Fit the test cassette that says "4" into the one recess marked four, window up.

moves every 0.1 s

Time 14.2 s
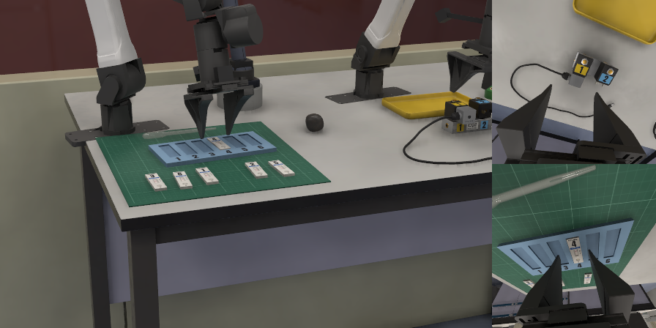C520 R484618612515595472590499544050 L604602629499600500589501545075

R504441498498500496500
R504452498
R501468499
hold
hold
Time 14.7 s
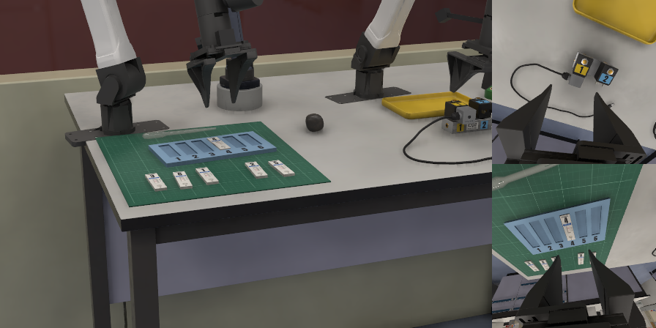C520 R487603611519593470590495544050 L604602629499600500589501545075

hold
hold
hold
hold
hold
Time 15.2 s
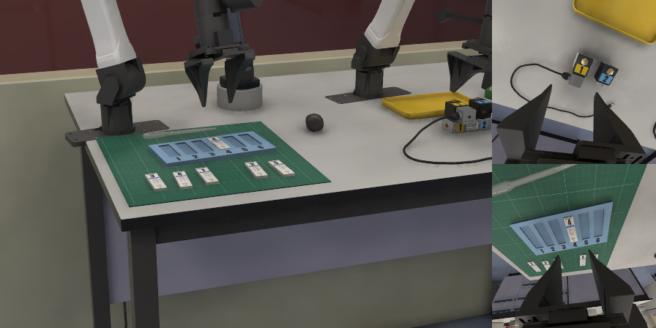C520 R486604612517594471590497544050 L604602629499600500589501545075

hold
hold
hold
hold
hold
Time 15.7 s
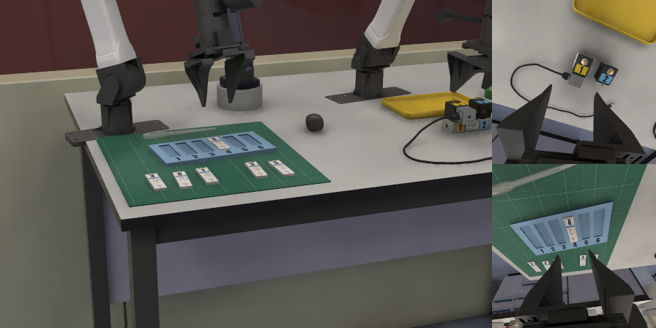C520 R486604612517594471590497544050 L604602629499600500589501545075

done
